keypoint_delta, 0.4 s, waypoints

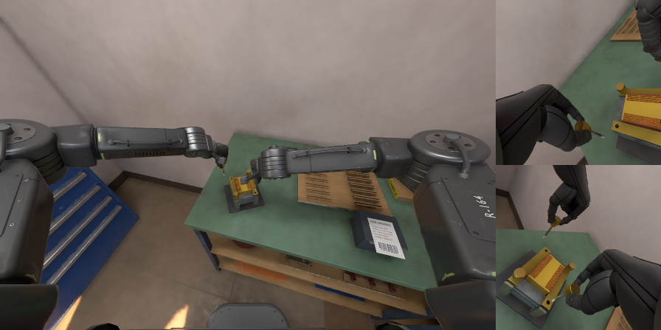R 30 452 368, 1 100 4, -26 -3 96, 5, tips 12 28 104, 13 52 105, 6 38 53, -8 36 47, -19 35 43. L -96 454 446, -1 100 4, -41 3 -91, 5, tips 13 -26 104, 13 -50 105, 6 -38 53, -8 -36 47, -19 -35 42. Base. Head 0 46. Camera 1463, 0 72 69, 100 0 0

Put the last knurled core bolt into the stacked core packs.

R500500500498500506501500497t501505498i501494498m500500501r499500500l501500500 L524497495504500505503500493t501485495i502514495m500500500r500500500l500500500 B500500500 E501500
